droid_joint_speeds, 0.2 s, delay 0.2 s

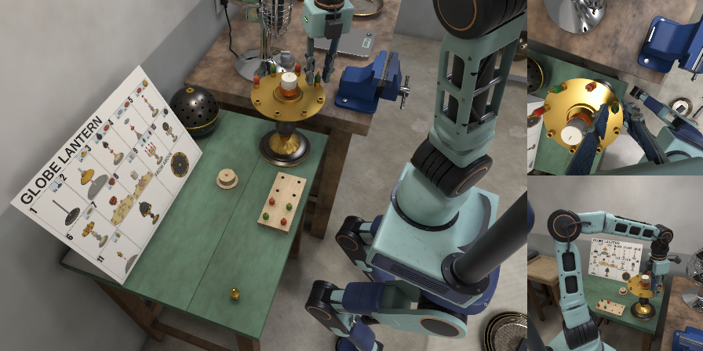R joints -58 16 -94 110 18 71 5, 376 -153 235, 1 1 -100, -73 -68 -1, 32. Torso joints 254. Camera 136 575 799, 29 -54 -79, -88 -48 0

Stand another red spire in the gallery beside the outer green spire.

[-0.89, 0.06, -0.85, 0.12, 0.01, 0.13, 0.04, 0.77, 0.000]
